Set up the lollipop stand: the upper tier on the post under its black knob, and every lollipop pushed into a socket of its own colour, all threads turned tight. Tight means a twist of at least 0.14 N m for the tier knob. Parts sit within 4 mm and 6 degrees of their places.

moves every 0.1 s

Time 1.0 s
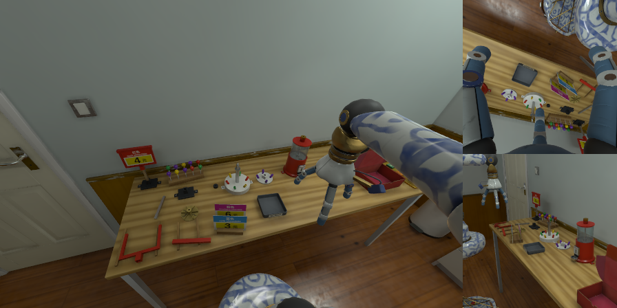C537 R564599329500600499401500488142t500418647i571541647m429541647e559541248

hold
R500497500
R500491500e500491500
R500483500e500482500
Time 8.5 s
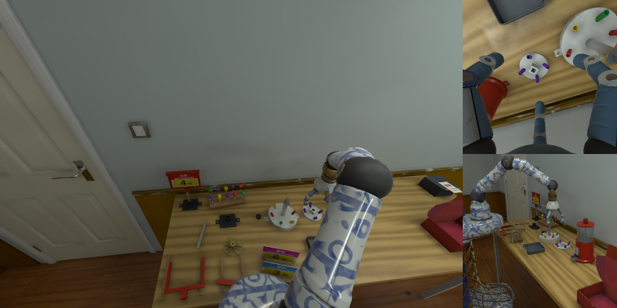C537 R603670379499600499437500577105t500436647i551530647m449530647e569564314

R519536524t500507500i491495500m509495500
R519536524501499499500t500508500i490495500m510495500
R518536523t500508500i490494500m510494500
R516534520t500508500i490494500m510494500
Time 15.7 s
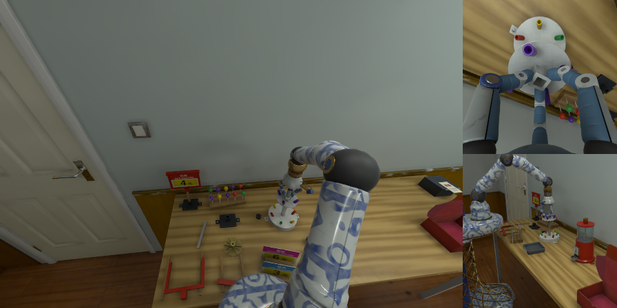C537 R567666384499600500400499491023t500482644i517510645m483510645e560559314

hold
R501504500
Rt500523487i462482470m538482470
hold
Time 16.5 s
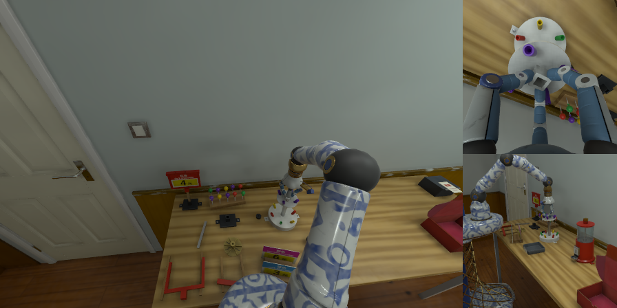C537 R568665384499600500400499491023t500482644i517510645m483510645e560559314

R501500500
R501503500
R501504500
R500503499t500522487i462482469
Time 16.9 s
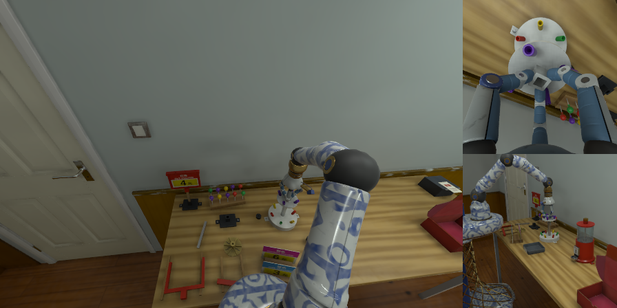C537 R568667384499600500400499491023t500482644i517510645m483510645e561560315

hold
hold
hold
R500506500
R500511500
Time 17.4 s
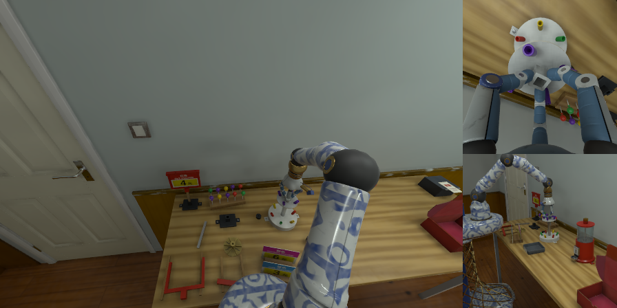C537 R568668384499600500400499491023t500482644i517510645m483510645e561560315

R500513501
R500511500t500517492i469485479m531485479
R500506500t500506498i488495495m512495495
R499502500t500499500i500500501m500500501
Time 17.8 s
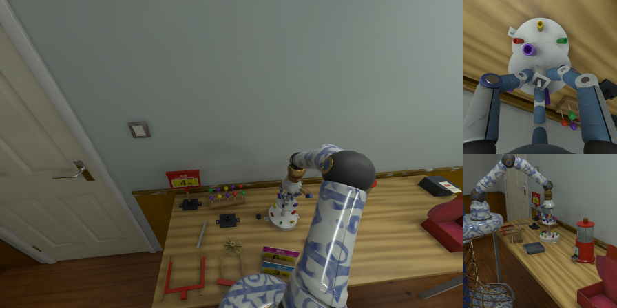C537 R568673384499600500400499491024t500481645i518510645m482510645e561562317

Ri501501500m499501500
R500501500t500499499m499501500
Rt500499499i501501499m499501499
Rt500498500i502502500m498502500
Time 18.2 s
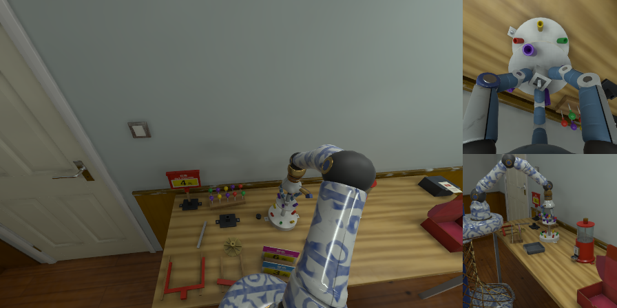C537 R568673384499600500400499491029t500479644i520511645m479511645e561562317

Rt500498500i502502500
Rt500499500m499502500
Rt500499500m499501500
Ri501501500
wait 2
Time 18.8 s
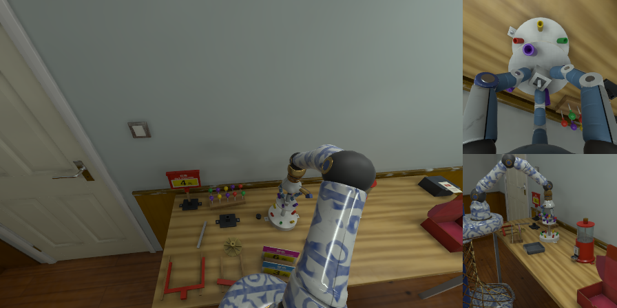C537 R568673384499600500400499491033t500477644i522513645m478513645e561562317

R500490500
R499480500
R494475499500499500500t500497501i501501500m499501500
R486475500499497500500t500496502i502501501m498501501
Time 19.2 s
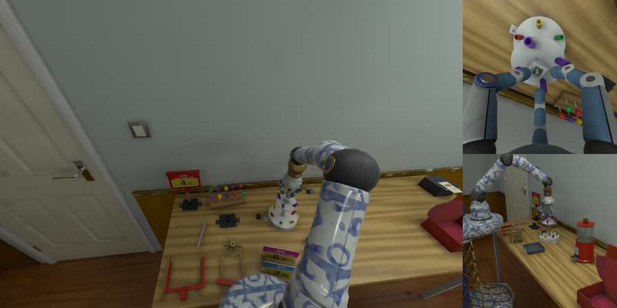C537 R566664384499600500400499490035t500476645i523513645m477513645e560559314

R472483500499495500500t500495502i502501501m498501501
R460495501500495500500m498501501
R456509501500495500500
R458521500500495500500
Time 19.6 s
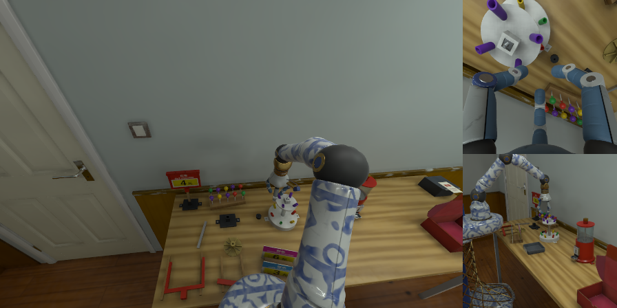C537 R550664384500600500402500482040t500472646i524514646m476514646e554557314

R462530500500495500500
R466534500500495500500
R475538500500494500500
R483542500500494501500
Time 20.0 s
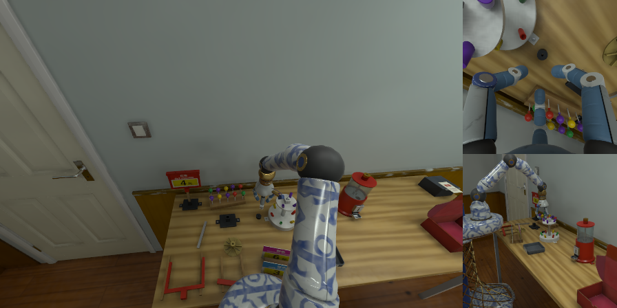C537 R537680384500600499403500474040t500472646i524514646m475514646e549562322

R490545501500495501500
R496544501500495500500
R498535500501496500500
R500524499501498500500
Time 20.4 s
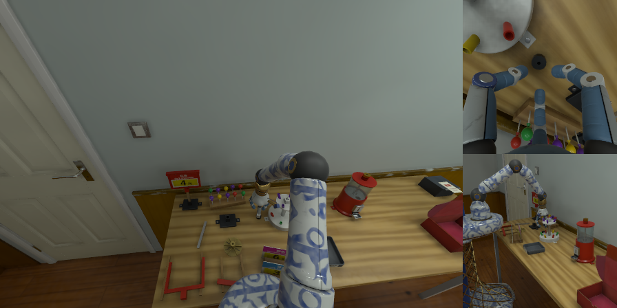C537 R534698383499600499405499468040t500472646i524514646m475514646e548572330

R500512499
R500503500
R500500500
hold
R500501500
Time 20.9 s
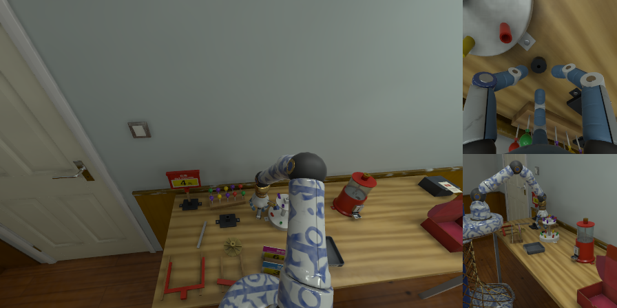C537 R535700384500600500405500468040t500472646i524514646m475514646e548574332

R502506499500499500500
R504512499
R503514499
R501514499t500502500i498499500m502499500
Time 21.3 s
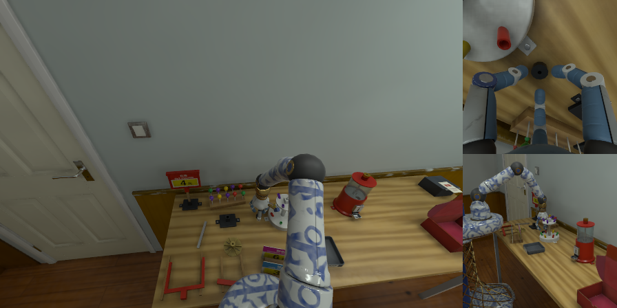C537 R536704383500600499406499467040t500472646i524514646m475514646e548577333

R501513500t500507500i494496500m504498500
R501511501t500504500i497498500
R500506500t500504500i496498500m504498500
Rt500504500i496498500m504498500
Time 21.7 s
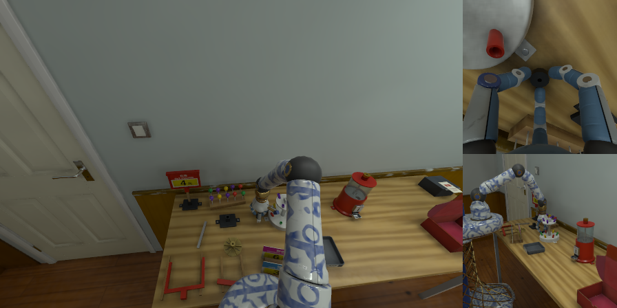C537 R536709383500600499406500467031t500477646i520512646m479512646e548580335

Rm504498500
Ri496498499m504497499
Rt500512494i484490491m517490491
Rt500522488i473484481m527484481
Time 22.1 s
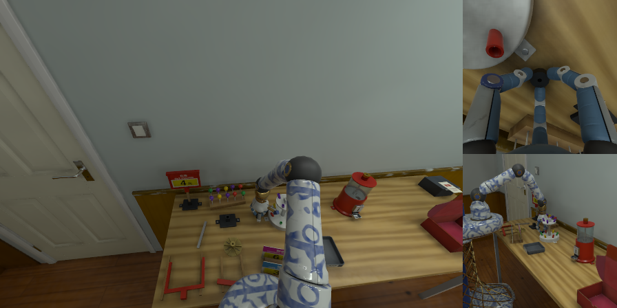C537 R536709383500600500406500467024t500480646i517510646m482510646e548580335

R500498500t500522488m527485482
R500488500t500520489i476486484m524485484
R500477499t500521489i475485484m524485484
R501474499t500521488i475485483m525484483
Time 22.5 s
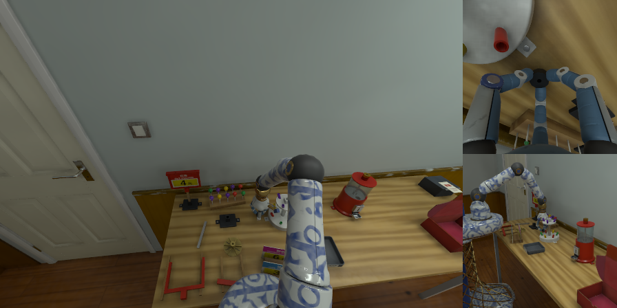C537 R536703383500600500406500467022t500481646i515510645m485511645e548576333

R500478500t500522488i476484483
R500487500
hold
hold
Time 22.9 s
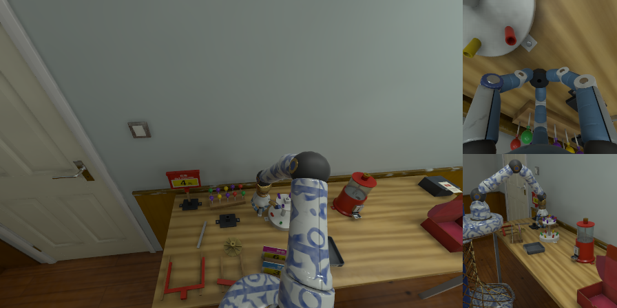C537 R536697383500600500406500467021t500481646i515510645m485511645e549573330

R500500500
R500498500i477483483m523483483
R500492500500496500500
R501484500500491500500
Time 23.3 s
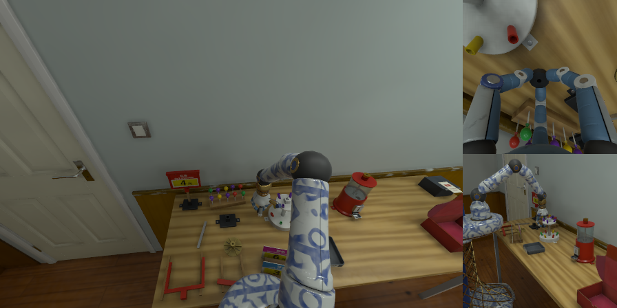C537 R536695383500600500407500463021t500481646i516510645m485511645e549572330

R502476499500486500500
R504470499499483499500
R507469499499482499500
R509470499500482500500t500522487i476483483m523482483
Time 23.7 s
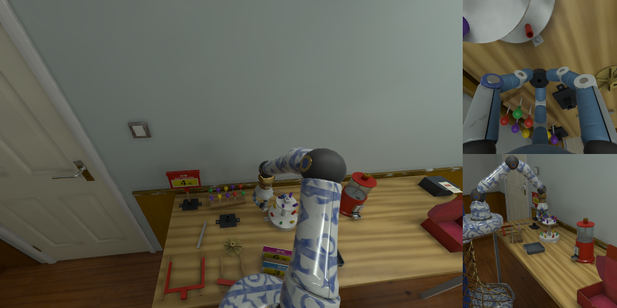C537 R538682383500600500420500441021t500481646i516510645m485510645e552566324

R513471499500482500500
R516471499499482500500
R518473499499482500500t500524487i476482483m523482483
R520474499499482500500t500525486i475481481m525481481
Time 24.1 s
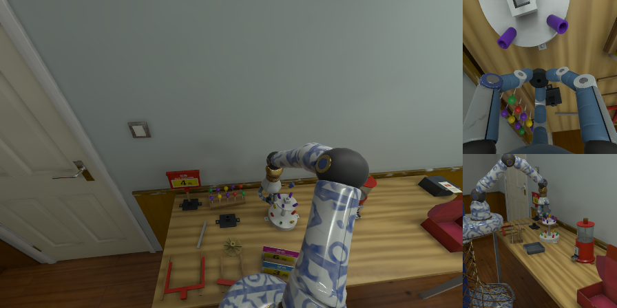C537 R545670383500600500439500421021t500480645i515509645m484510645e558561317

R522475500499482500500t500525485i474481480
R523476500500482499500
R525479501500482499500
R526482501499482500500
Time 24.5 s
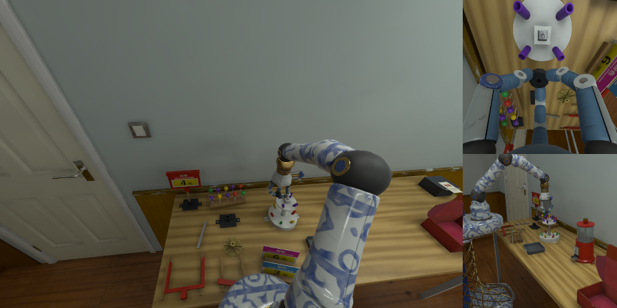C537 R556660383500600500463500407021t500480645i515509645m485510645e563558311

R528486501499482500500
R527490502499483500500t500526485i474480480m525480480
R522496501500486500500
R516501500500490500500
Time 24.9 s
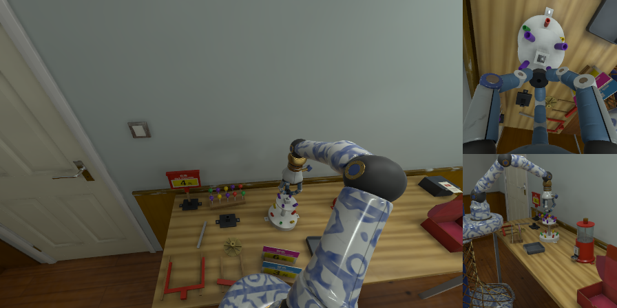C537 R566656383499600500486500401021t500480645i515509645m484510645e569560309

R508501500500495499500
hold
hold
hold
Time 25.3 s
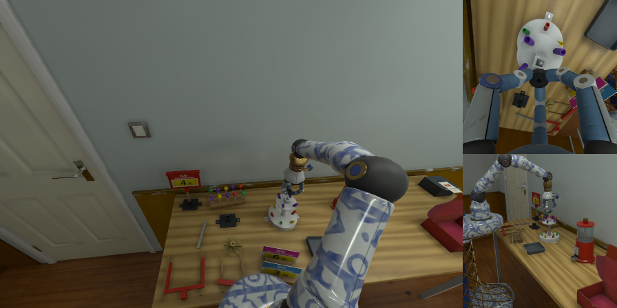C537 R567657384500600500489500401021t500480645i515509645m484510645e570560309

R501509499i475480480m525480481
R501517499
R501517500
R501514500
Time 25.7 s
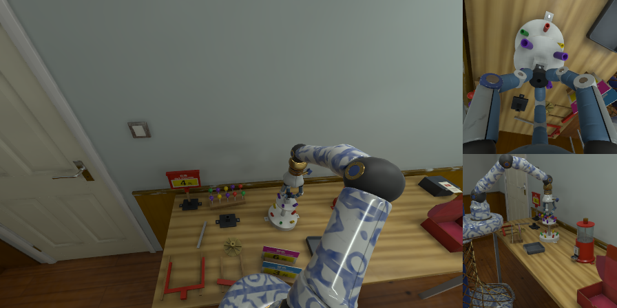C537 R568663383500600500488500401021t500480645i516509645m484509645e571562310

R500510500
R500507499i475481481m524480482
R499504499
hold
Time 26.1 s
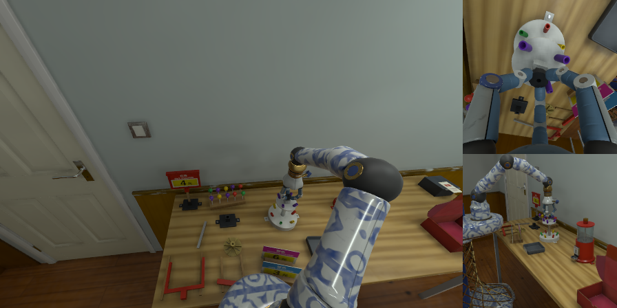C537 R568666383500600500488500401021t500480645i516509645m485509645e571563311

R499500500
hold
R500500500
R500503500500500501500
R500505500500504501500i476481481m523480482
R499503500500523501500
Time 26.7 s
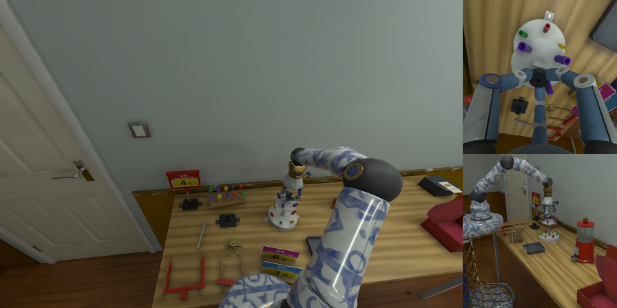C537 R568667383499600500486500401021t500480645i516509645m485509645e571564312

R498501500500543500500
R498501501501552500500
R498501501501555501500
R499500501501555501500
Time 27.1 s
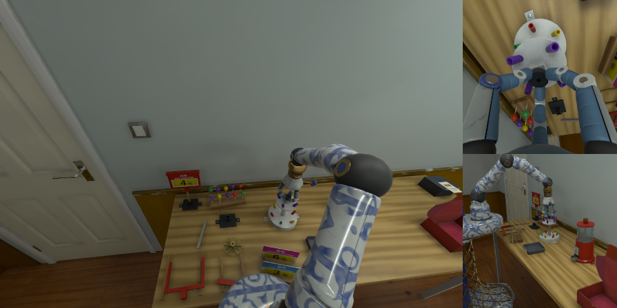C537 R568667384499600500424499435021t500479646i516508645m485509645e566561313

R499500501501555500500
R499500501501555500500
R500500501501555501500t500527484m521479483
R500500501501555501500
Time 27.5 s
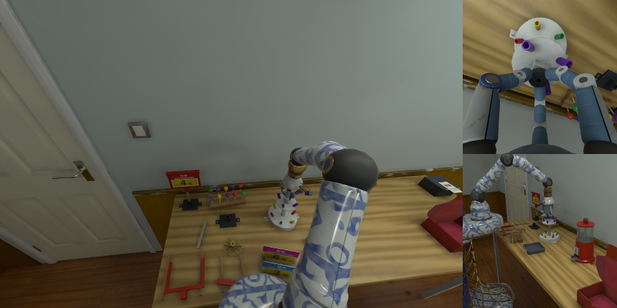C537 R568667384500600500401500512021t500479646i516508645m485509645e559560315

R500500501501554501500
R500500501501554501500
R500500500500554500500t500528483i475481481m523479482
R500500500500554500500
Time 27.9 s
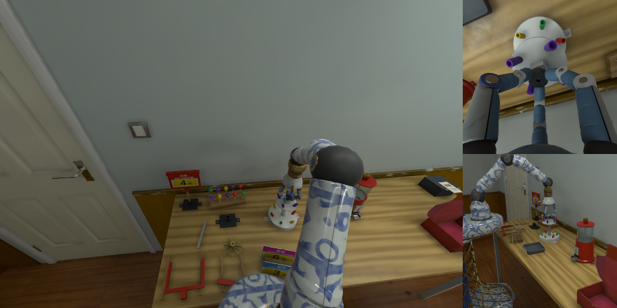C537 R568667384500600500442500581021t500479645i516508645m484509645e553559317

R500500500501554501500
R501499499502554501500
R500499499501555500500
R500500499500555500500
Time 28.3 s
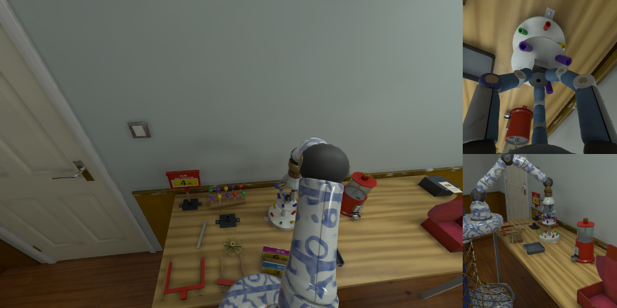C537 R569667384501600500521500598021t500480645i515508645m484509645e547559319

R500500499501554501500
R499499498501554501500
R499499498501554500500
R499499498501554500500
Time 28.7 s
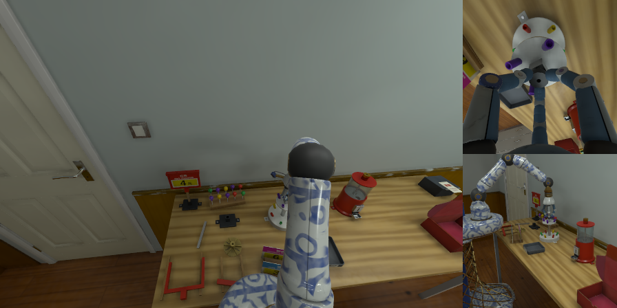C537 R569667384500600499586500551021t500480645i515509645m484509645e541560320

R498499498501554501500
R498499498501554501500i476479481m523479481
R497499498500554500500
R497499499500554500500
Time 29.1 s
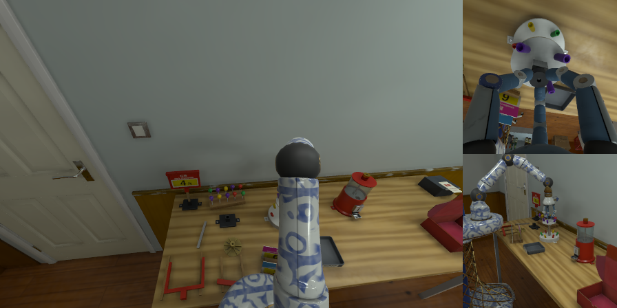C537 R569667384500600499596500471021t500480645i516509645m484509645e535561322

R497499499501554501500
R497499499501554501500
R496499499500554501500i476479481m521479482
R496499500500554500500
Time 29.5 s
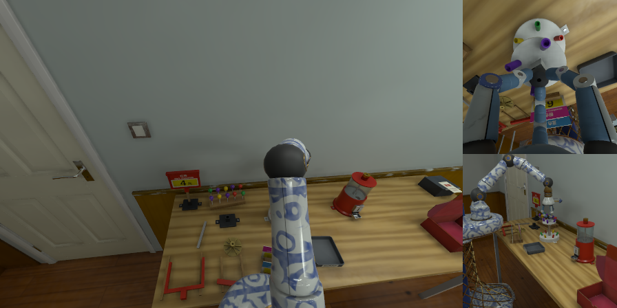C537 R569667383500600500544500410021t500480645i517508645m485509645e529563325

R496499500501554500500
R496499500501554501500
R497499501500551501500t500521489i480485486m518486488
R497499501500534501500t500508497i492495496m505494497
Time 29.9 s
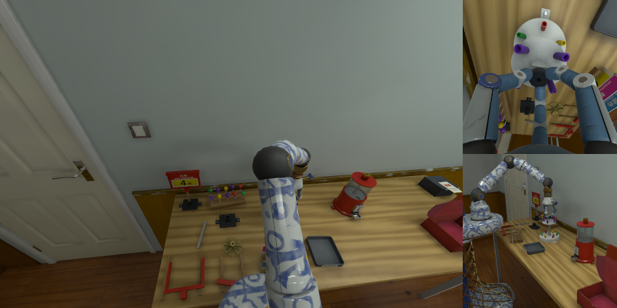C537 R568667384500600500465500406022t500479645i517507645m486509645e523566327

R497499501500515500500t500500499i500501500m499500500
R498499500500505500500t500499500i500501500m497500500
Rt500499500i500502500m497500500
Rt500499500i500501500m497500500
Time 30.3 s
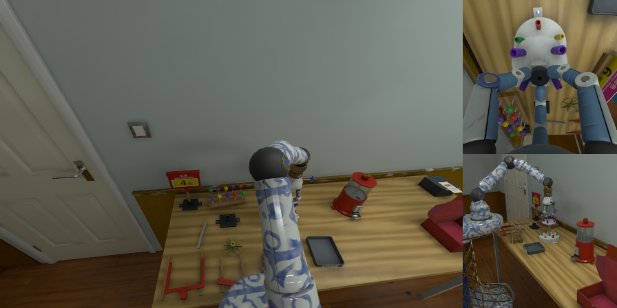C537 R568667384500600500452500412027t500477646i521509646m484511645e521567327

Rt500495500i504504500m493503501
Rt500493500i505506500m493504501
Rt500494501m494503501
R501501499t500498501m496502501
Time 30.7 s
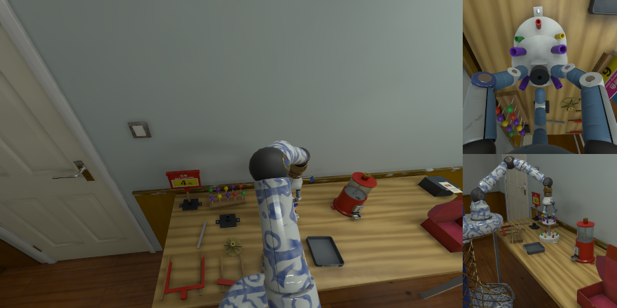C537 R568667384500600500452500412040t500471646i525514646m477514646e522567327

Ri501501500
hold
hold
R501500500500477500500m499500500
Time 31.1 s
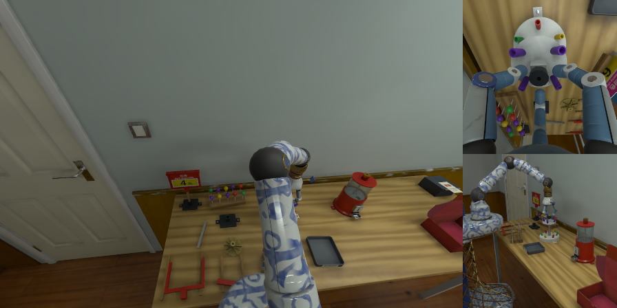C537 R568667384500600500457500410042t500471647i526515646m475515647e522567327

R501500500500454499500
R502500499500446499500
R501499499499446500500
R502499500499446500500
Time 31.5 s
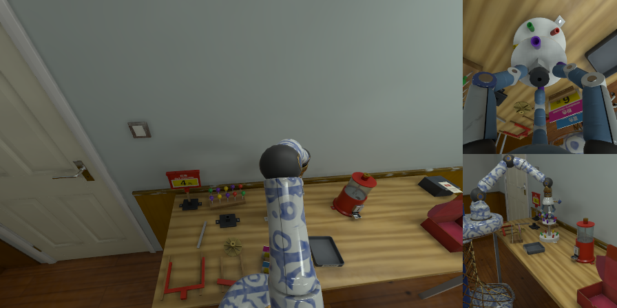C537 R569667383500600499536499407043t500471647i526515646m475515647e528564325

R502500501500446500500
R501500500500446500500
R501500500500446499500
R501500500500446499500
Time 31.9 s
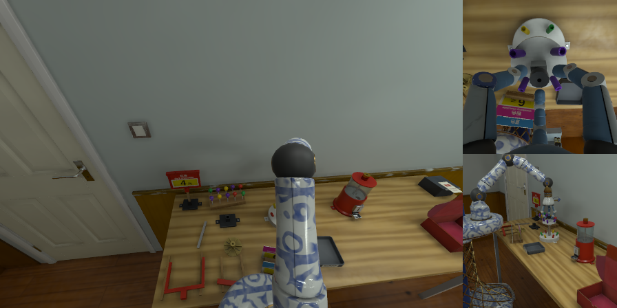C537 R569667384500600500593500463043t500471647i526515646m475515647e534561323

R501500500499446500500
R501499500499446500500
R501499501500446500500
R500500501500446500500
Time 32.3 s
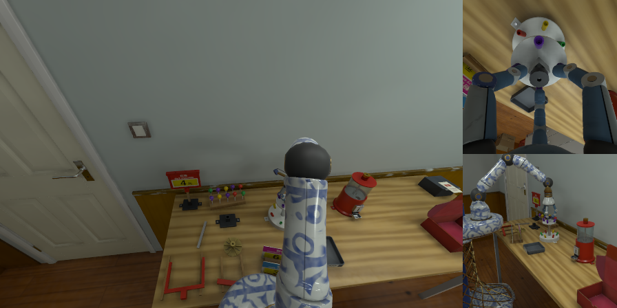C537 R569667384500600500590500543043t500471647i526515646m475515647e540560321

R500500501499446500500
R500500500499446499500
R500500500500446500500
R499500500500446500500
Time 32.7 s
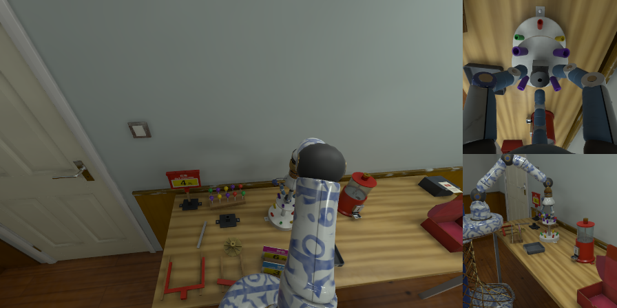C537 R569667384500600500529500596043t500471647i526515646m475515647e546559319

R499500500499446500500
R499500500499446499500
R500500500500446499500
R500500500500446500500
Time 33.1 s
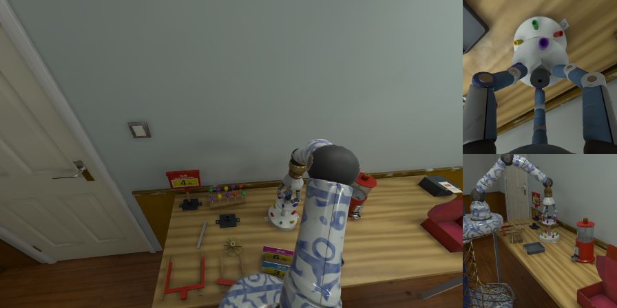C537 R569667384500600501449499586043t500471647i526515646m475515647e552559317

R500500500499446500500
R499500500499446499500
R499500499499446499500
R499500499499446500500
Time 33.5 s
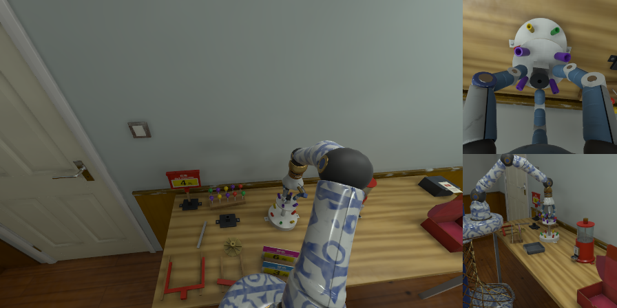C537 R568667384499600500402499521043t500471647i526515646m475515647e558560316

R500500499499446500500
R500500499500446500500
R500500499500446500500e518505495
R500500499499446500500
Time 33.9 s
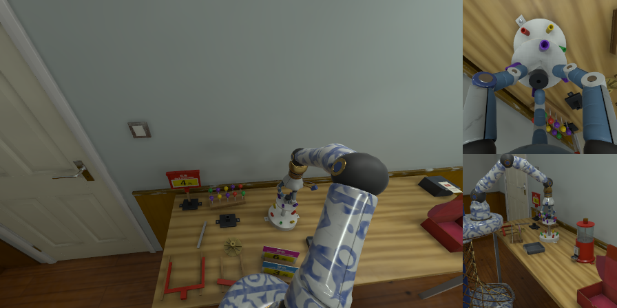C537 R568667383499600500418499443043t500471647i526515646m475515647e565561314

R501500500499446500500t500503500i498499500m502499500
R500501500500446500500t500504499i496497499m505497499
R500500500500449500500t500512496i485492494m515492494
R500500499500466500500t500504500i497498500m503498500
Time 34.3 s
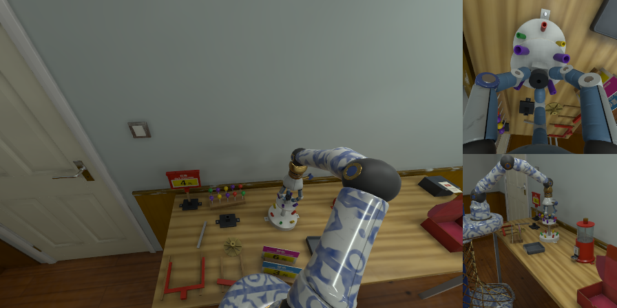C537 R568667383498600499481499402026t500478645i518510644m483510644e572564312

R500500500500485500500t500502501i499499501m502499501
R500500500500495500500t500503499i497497499m505498499
Rt500516492i480489489m520489488
R500500499t500523488i473485482m527484481
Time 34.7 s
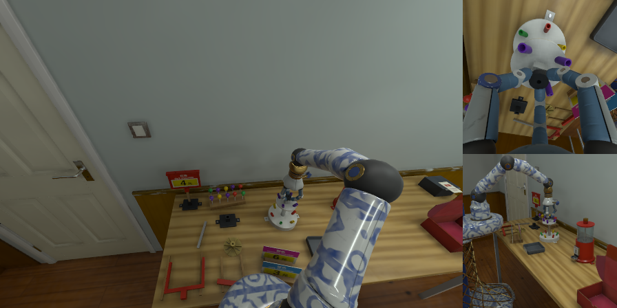C537 R568668383498600499489499401023t500479645i517509644m484510644e573565312

Rt500518491i479488487m522487486
R500499499500504500500t500519490i478488486m523487485
R499499500500523500500t500522488i475487483m526485481
R499499500500544500500t500523487i473487481m528484480
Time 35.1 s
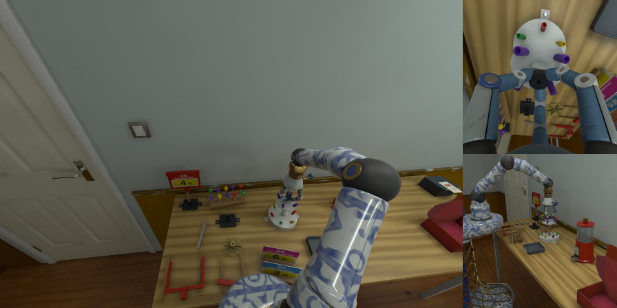C537 R568668383498600499465499406022t500480645i517508644m484510644e571564312

R499499500501553500500t500526485i469485477m530481476
R499499500501554500500t500527484i468484475m532480474
R500498500500554500500
R500498501500554501500
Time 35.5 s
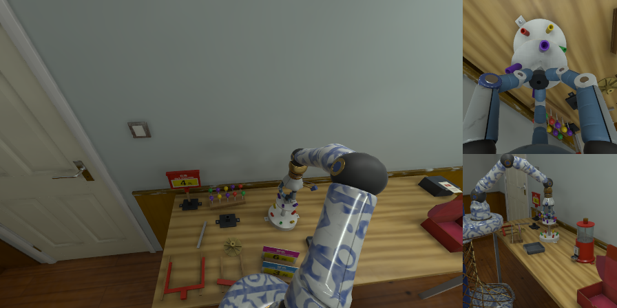C537 R568668383499600499408498462021t500480644i516508644m484510644e565562314

R500498501501554500500
R500498501501554500500
R501498501501554500500
R501498501501554500500t500526484i467485475m531479473
